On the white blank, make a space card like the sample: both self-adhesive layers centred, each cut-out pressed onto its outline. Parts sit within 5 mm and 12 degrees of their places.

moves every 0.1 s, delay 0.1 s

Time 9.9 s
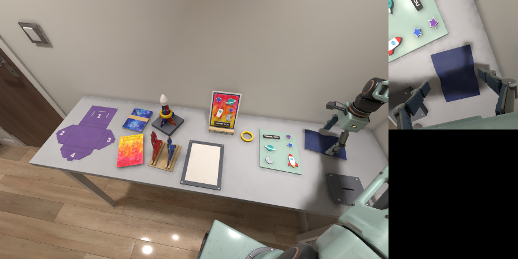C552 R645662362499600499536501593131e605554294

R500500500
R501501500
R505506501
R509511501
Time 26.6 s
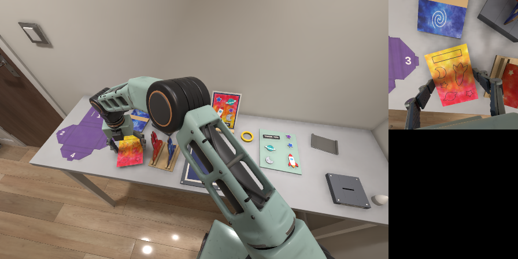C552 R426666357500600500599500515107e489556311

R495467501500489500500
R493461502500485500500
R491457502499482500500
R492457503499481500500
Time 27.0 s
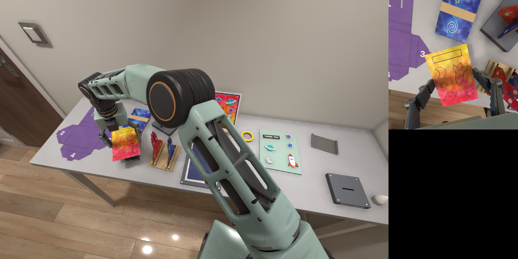C552 R423650358500600500594500533107e491551309

R494459502500481500500
R498460500500481500500
R503460499500481500500
R513466498500481499500
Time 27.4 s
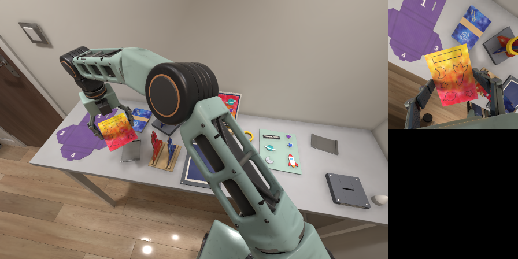C552 R422632358499600500581501559107e492547308

R521470496500481499500
R528478494500481500500
R532484493500482500500
R534490493499482500500
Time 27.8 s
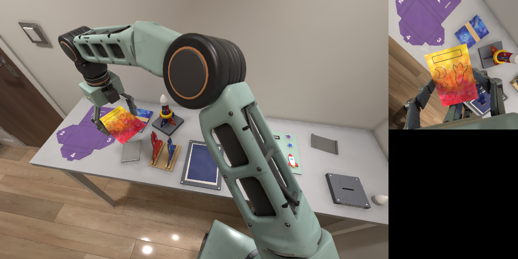C552 R432621356500600501560500580107e500536306

R534493493499481499500
R534495493499481499500
R534496493500481500500e531484495
R534497493500481500500
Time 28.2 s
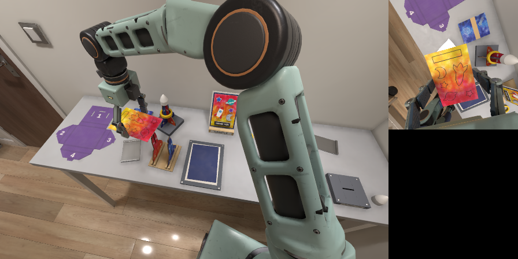C552 R447618353500600500535500594107e514526303

R535499494500481499500
R534499493499482499500
R533500493499482500500
R534500493499481500500
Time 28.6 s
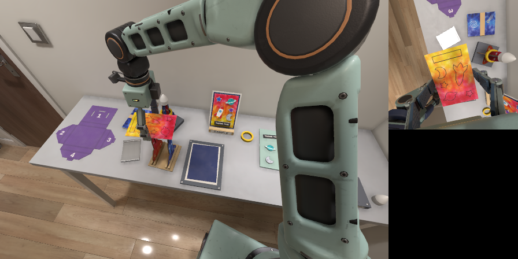C552 R462617350500600500507500600107e526519300

R534500494500481499500
R534501494500481499500
R534501494500481500500
R535501494499481500500
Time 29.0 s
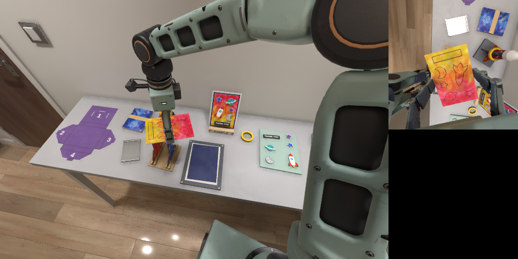C552 R477617347500600500478500598107e537514294

R535502494500481499500
R534504494500481499500
R534505494500481500500
R535509494499481500500
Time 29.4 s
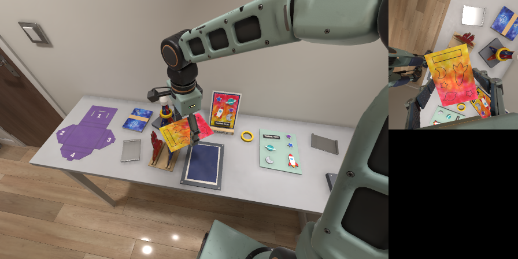C552 R492618344500600500450500587107e546510288

R533513494500482499500
R530520495500481499500
R525526495500481500500
R519532497500481500500e517511514
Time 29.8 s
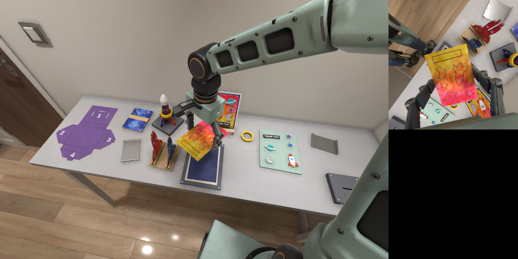C552 R506626342500600500428500569107e554509285

R512536498500481500500
R505540499500481500500
R500542500501481500500
R497542500501482500500
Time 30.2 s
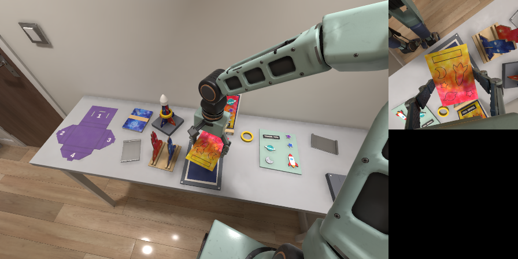C552 R510642341500600499411500545107e560516293

R496543500501482500500
R494539501500484500500
R494532500500487500500
R496519501501493500500
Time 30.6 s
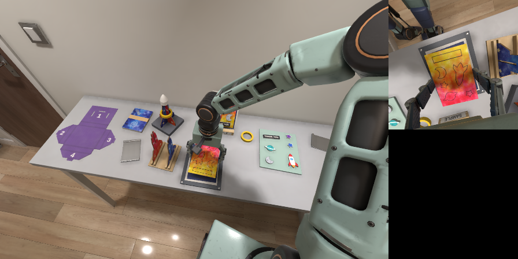C552 R508660341500600499402500521107e559527306

R499505500501498500500
hold
hold
R500505499
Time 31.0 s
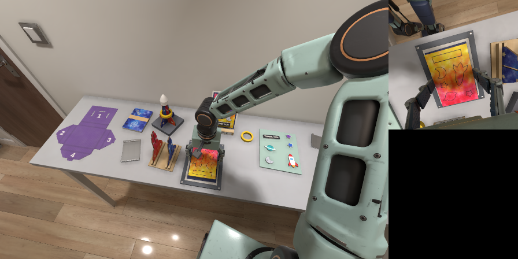C552 R507663341500600500401500517107e558529309

R500511498
R499510499
R500505500500500500510
R500502500500500500509
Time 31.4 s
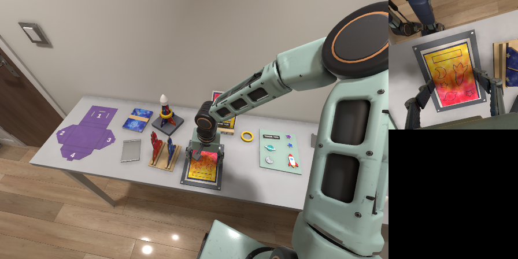C552 R507667340500600500401500517107e557531310

hold
hold
R500499500
R500493500497500500500
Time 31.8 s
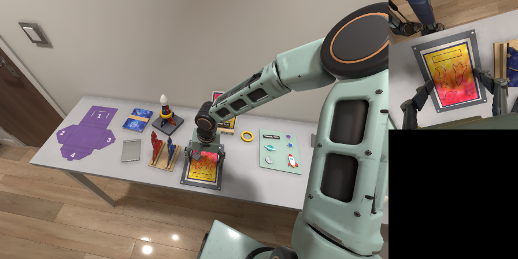C552 R507667340500600500401500517116e557531311

R500488500494500501500
R501491500
hold
hold
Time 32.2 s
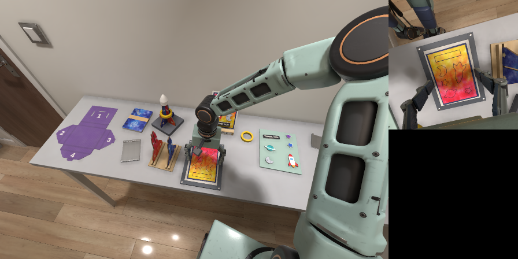C552 R507664340499600495401500517116e560532310

R500500500499500500460
R500500500499500500460
R500500500500500500460
R500500499501500500460
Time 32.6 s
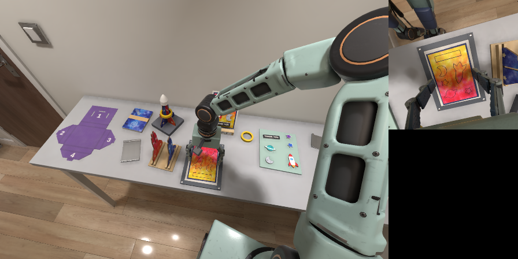C552 R507664340499600494401500517101e560532310

R500500500500500500460
R500500500500500500460
R500500500500500500460
R500500500500500500460
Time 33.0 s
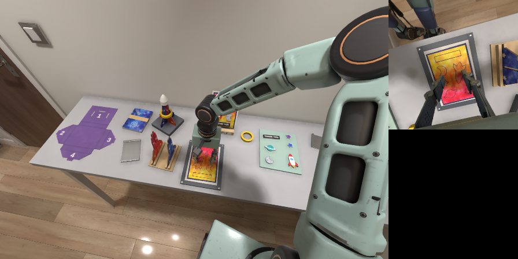C552 R507664340499600494401500517044e560532310

R500500500500500500463
hold
hold
hold
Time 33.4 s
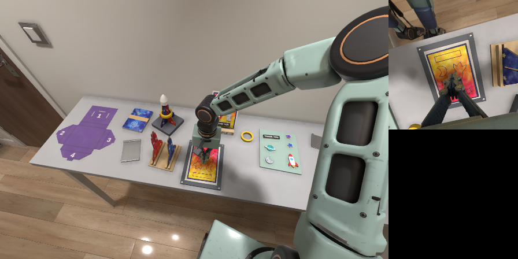C552 R507664340499600494401500517000e560532310

R500501500
R500505500
R500508500
hold
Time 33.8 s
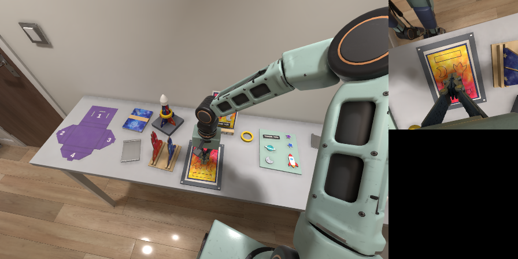C552 R507665340499600494401500517000e560533311

R500502500
hold
hold
R500495501
R501488501
